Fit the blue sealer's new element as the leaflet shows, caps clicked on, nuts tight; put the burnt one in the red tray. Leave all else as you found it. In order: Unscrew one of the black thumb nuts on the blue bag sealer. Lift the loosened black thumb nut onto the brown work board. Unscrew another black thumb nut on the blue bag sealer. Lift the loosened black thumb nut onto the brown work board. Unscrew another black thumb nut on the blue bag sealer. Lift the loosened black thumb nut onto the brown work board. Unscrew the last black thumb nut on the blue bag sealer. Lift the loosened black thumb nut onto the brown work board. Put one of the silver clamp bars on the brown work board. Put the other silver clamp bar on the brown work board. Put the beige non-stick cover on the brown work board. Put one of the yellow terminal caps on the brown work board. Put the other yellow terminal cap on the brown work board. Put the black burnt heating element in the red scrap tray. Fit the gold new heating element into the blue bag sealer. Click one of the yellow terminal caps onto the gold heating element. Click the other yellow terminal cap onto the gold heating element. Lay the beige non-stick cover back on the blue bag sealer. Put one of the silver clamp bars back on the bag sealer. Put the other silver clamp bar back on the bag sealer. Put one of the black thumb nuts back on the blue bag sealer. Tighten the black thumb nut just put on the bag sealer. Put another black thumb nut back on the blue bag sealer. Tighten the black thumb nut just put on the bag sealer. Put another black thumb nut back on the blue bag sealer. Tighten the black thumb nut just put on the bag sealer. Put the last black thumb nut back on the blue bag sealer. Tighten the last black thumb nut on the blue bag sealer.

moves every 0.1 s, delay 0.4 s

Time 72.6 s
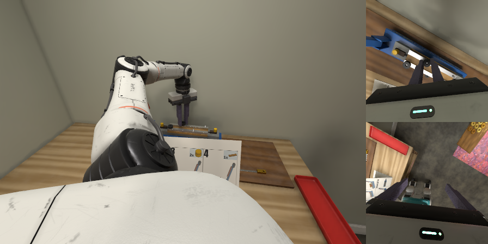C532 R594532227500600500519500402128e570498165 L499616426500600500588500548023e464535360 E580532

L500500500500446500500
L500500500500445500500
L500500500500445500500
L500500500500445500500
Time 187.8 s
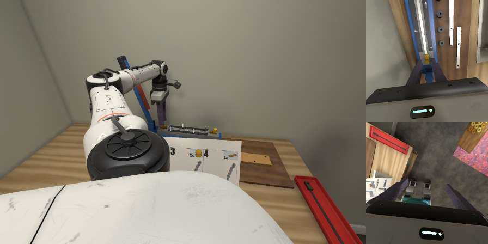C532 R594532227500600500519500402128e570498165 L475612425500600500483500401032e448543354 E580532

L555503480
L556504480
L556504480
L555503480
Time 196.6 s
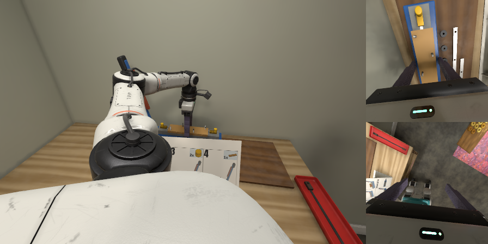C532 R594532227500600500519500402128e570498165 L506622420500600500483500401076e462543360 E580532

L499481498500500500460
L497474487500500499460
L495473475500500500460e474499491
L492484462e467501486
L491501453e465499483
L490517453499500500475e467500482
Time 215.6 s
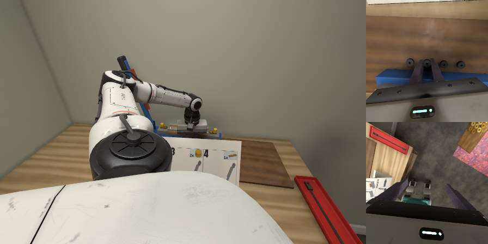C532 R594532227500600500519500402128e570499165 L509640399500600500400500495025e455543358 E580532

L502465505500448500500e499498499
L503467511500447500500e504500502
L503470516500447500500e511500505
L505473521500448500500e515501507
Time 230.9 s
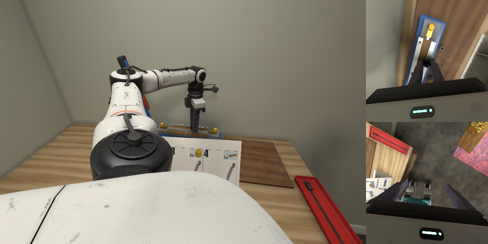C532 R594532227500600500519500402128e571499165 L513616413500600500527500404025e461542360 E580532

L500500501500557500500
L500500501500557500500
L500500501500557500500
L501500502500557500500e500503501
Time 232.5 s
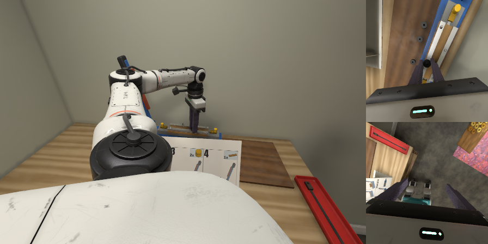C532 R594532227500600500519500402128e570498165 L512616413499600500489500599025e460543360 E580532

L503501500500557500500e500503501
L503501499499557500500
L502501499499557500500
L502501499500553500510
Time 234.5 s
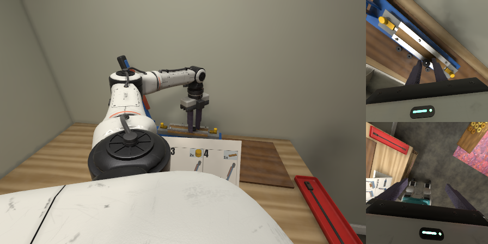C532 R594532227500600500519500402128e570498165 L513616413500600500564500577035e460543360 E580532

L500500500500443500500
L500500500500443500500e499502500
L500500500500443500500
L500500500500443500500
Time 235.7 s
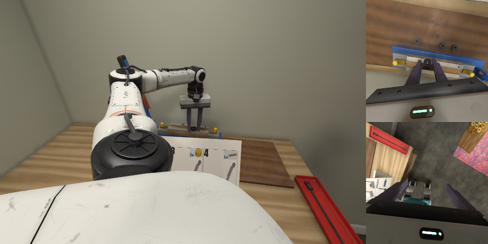C532 R594532227500600500519500402128e570498165 L513616414500600500403500475035e460542360 E580532

L500500500500443500500
L500500500500447500478
L500500500501468499500
L500500500501489499500
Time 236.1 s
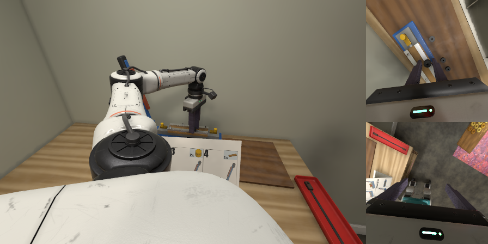C532 R594532227500600500519500402128e570499165 L513617413500600500456500410035e461543360 E580532

L500500500500498500500
hold
L500500500
hold
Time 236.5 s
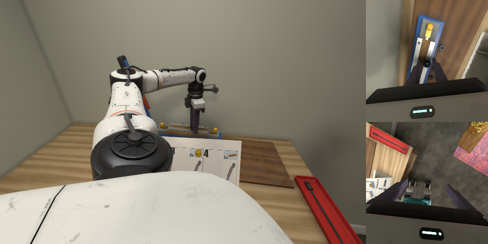C532 R594532227500600500519500402128e570499165 L513617413500600500526500403035e460542360 E580532

hold
L500500500500524500500e500503501
L500500500500547500500
L500500500500554500500
L500500501500554501500
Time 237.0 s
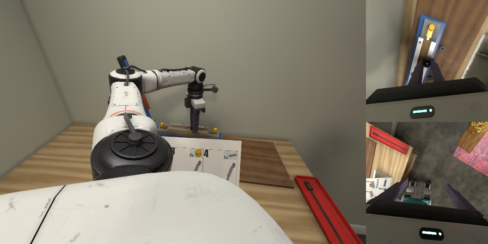C532 R594532227500600500519500402128e570499165 L513617413500600501528500404025e460542360 E580532

L500500501500554501500
L500500501500554500500
L500500502500554500500e500503501
L500500502500554500500
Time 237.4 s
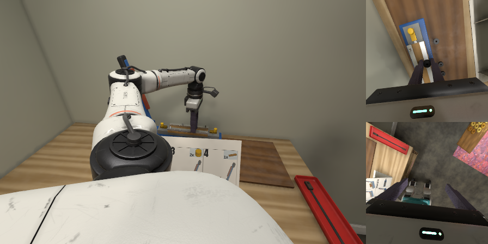C532 R594532227500600500519500402128e570499165 L513616413500600500462500407025e460542360 E580532

L501500502500555500500
L501500502500552500500
L501500502501539500500
L502500502501525500500
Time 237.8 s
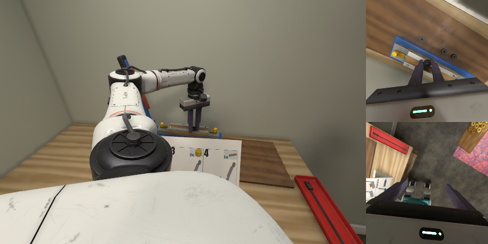C532 R594531227500600500519500402128e570498165 L513616413500600500406500465025e460542360 E580532

L502500502501519500500
L502500502501518500500
L502500502501518500500
L502500502500521500500
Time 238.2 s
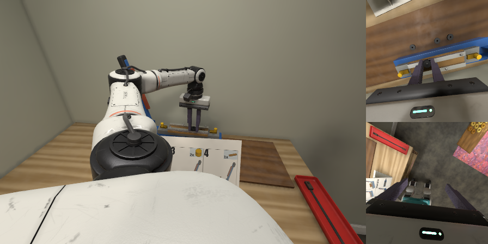C532 R594531227500600500519500402128e570498165 L512616413500600500405500532025e460542360 E580532

L502500502500533500500
L503500502501547500500
L503500502501553499500e499503501
L503500501501554499500
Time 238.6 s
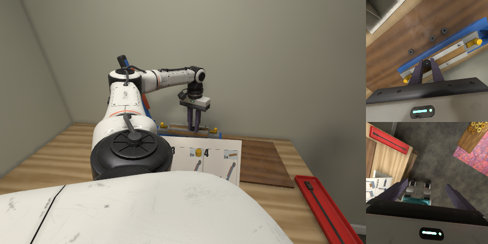C532 R594531227500600500519500402128e570498165 L512616413500600500418500557025e460542360 E580532

L503500501500555499500
L502500500500555500500
L501500500500555500500
L500500500500495500500
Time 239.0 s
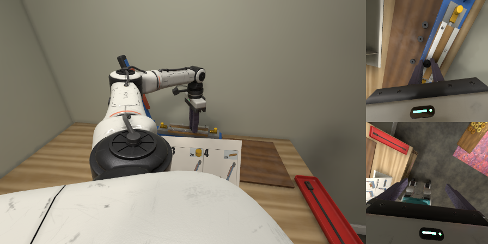C532 R594531227500600500519500402128e570498165 L512616413500600500474500597025e460542360 E580532

hold
hold
hold
hold
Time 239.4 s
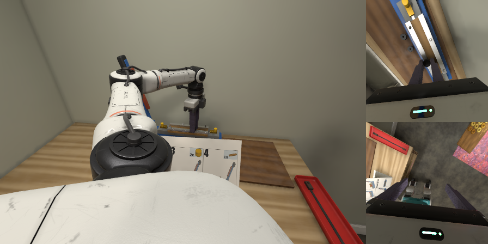C532 R594531227500600500519500402128e570498165 L513616413500600500531500595023e461542360 E580532

L500500500500520500500
L500500500500537500500
L500500500500527500500
L500500500500510500517
hold
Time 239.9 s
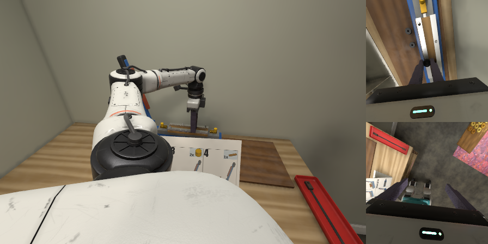C532 R594531227500600500519500402128e570498165 L513616413500600500522500598023e460542360 E580532

hold
hold
hold
hold
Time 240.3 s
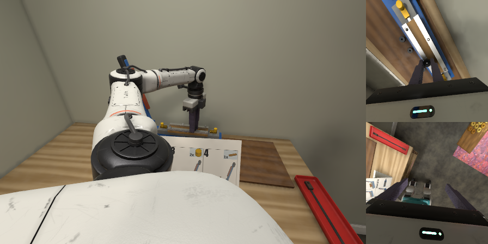C532 R594531227500600500519500402128e570498165 L513616413500600500554500584023e460542360 E580532

L500491500500497500500
L499482499500490500500
L493480496500475500500
L486485492500461500500e483500494
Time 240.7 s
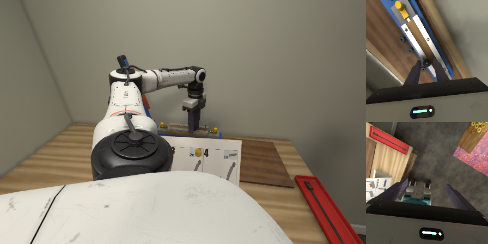C532 R594531227500600500519500402128e570498165 L513616413500600500555500584040e460542360 E580532

L479497488500453500500e476502491
L477509485500451500500e475499489
L477517485500450500500e477496489
L479521486499449500500e480496489
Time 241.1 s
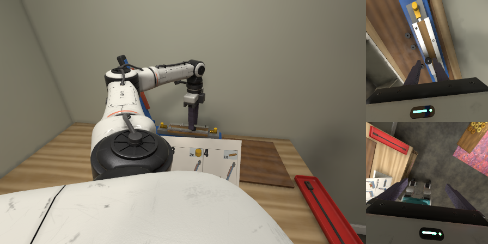C532 R594531227500600500519500402128e570498165 L510609412500600500530500595040e458541359 E580532

L483525489499449499500e484499491
L487528492500450499500e489502494
L492529494500452500500
L496527497499456500500
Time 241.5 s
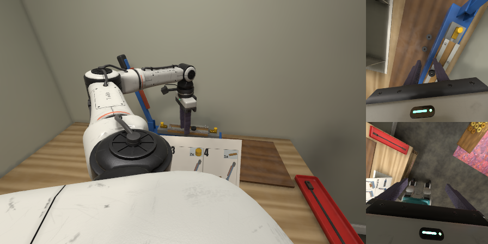C532 R594531227500600500519500402128e570498165 L501613406500600501456499590040e448540354 E580532

L499521499499466500500
L499514500500478500500
L499507500500489500500
hold
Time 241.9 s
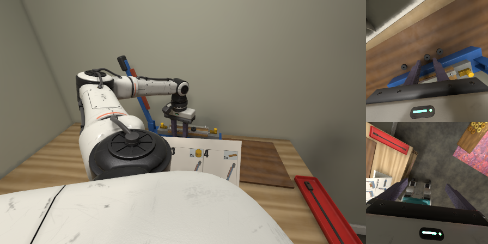C532 R594532227500600500519500402128e571499165 L496627402500600500407500536040e443541351 E580532

hold
hold
hold
L500508500501500500500
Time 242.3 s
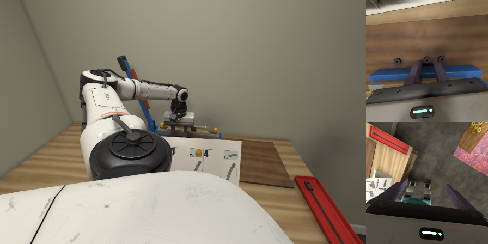C532 R594532227500600500519500402128e571499165 L495632402500600500400500507040e444541352 E580532

L500516500
L501519500
L501517500
L500509500
L499502500
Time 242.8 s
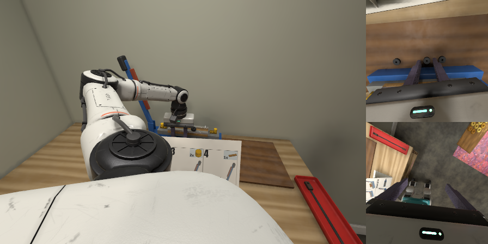C532 R594532227500600500519500402128e571499165 L495636402500600500400500507040e445541353 E580532

hold
L500500500500500500473
hold
hold
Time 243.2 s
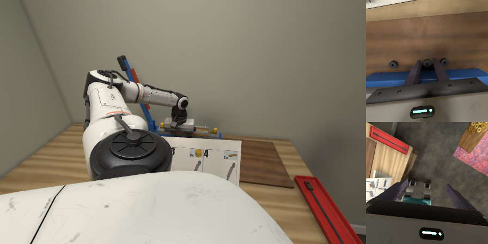C532 R594532227500600500519500402128e570499165 L496640402500600500400500508040e447542354 E580532

hold
hold
hold
hold
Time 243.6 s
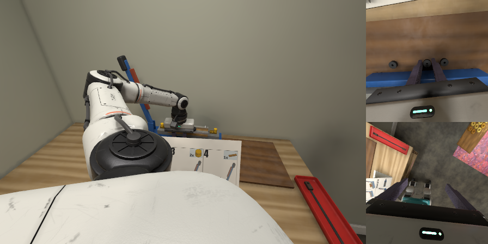C532 R594532227500600500519500402128e570499165 L495640402500600500400500508025e447542354 E580532

hold
L500491500500493500500
L500482500500484500500
L499474499500470500500e490499494
L500468500500457499500
L501465503499451499500
L501465505499449500500
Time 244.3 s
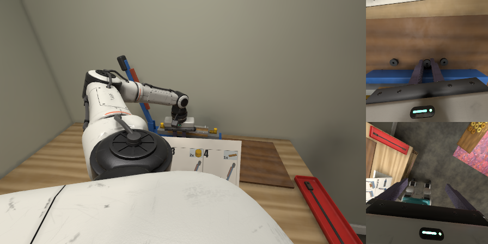C532 R594532227500600500519500402128e570499165 L496637402500600501400500500025e446542353 E580532

L502467512499448501500
L503470519500447500500e511502507
L505476526500447500500
L505482531500448500500
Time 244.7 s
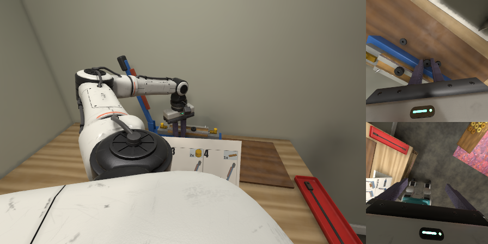C532 R594532227500600500519500402128e571499165 L496623403501600500421501439025e443540351 E580532

L506486533501449500500
L506489532501451501500
L504498525501460501500
L503507517501470500500
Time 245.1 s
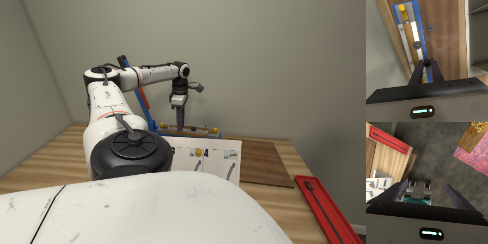C532 R594532227500600500519500402128e571499165 L497610412501600499490499401025e448540354 E580532

L501510509501483500500
L500509503
L499505500
hold
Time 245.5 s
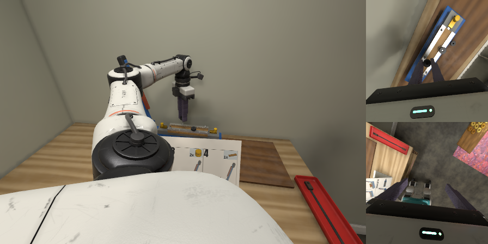C532 R594532227500600500519500402128e570498165 L499608424500600499554499416025e460541360 E580532

L500500500
hold
hold
L500501500
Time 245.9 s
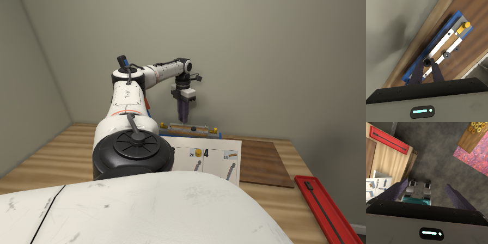C532 R594532227500600500519500402128e570499165 L499611426500600500562500421025e462541360 E580532

L501503501500501500500
L501504501
L501504500500501500500
L500504500
L500504500
L500504500
L500504500
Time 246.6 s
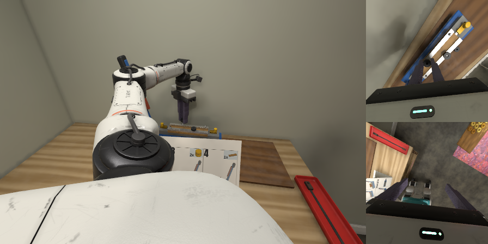C532 R594532227500600500519500402128e570499165 L500612426500600500561500421025e463541360 E580532

L500505500
L500505500
hold
L501501500
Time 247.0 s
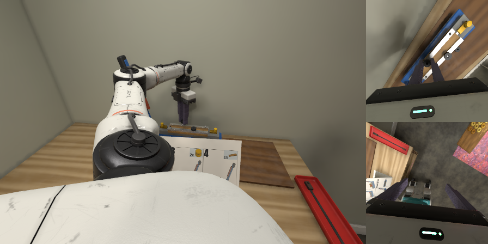C532 R594532227500600500519500402128e570499165 L500614426500600500561500421025e463542360 E580532

hold
hold
L501500500501523500500
L501500500501547500500
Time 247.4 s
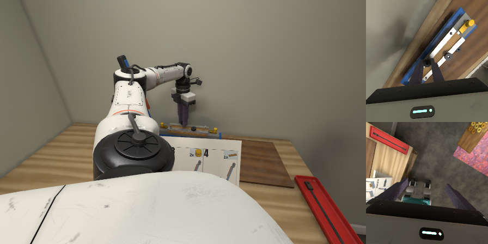C532 R594532227500600500519500402128e570499165 L500615426500600500561500421025e463542361 E580532

L501500501500555500500
L501500501500555500500
L501500501500555500500
L501500501500555500500
L501500501500555500500e499504500
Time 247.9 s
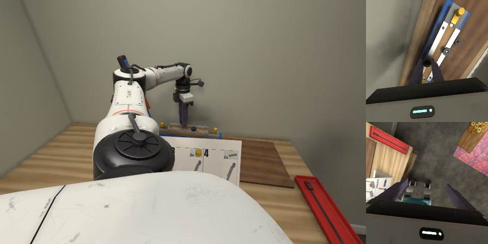C532 R594532227500600500519500402128e571499165 L500615426500600500530500404025e463541360 E580532

L501500501500555500500
L501500501500555500500
L501500501500555500500
L501500502500555500500
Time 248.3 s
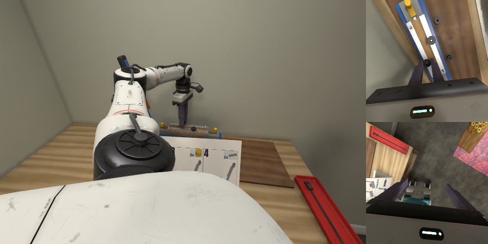C532 R594532227500600500519500402128e571499165 L500616426500600500448500414025e463541361 E580532

L501500502500555500500
L501500502501555500500
L502500502501555500500
L502501502501555500500
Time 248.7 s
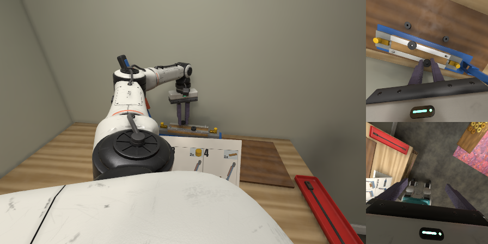C532 R594531227500600500519500402128e570498165 L500615426500600500402500482025e463542361 E580532

L502501501501555500500
L502501501500555500500
L502501501500555500500
L502501501501555500500
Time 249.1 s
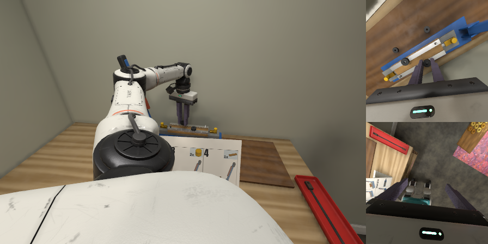C532 R594531227500600500519500402128e570498165 L499615426500600500421500561025e463542361 E580532

L502501501500555499500e498504501
L502501501500556500500
L502501501500552500510
L502501500500532500500
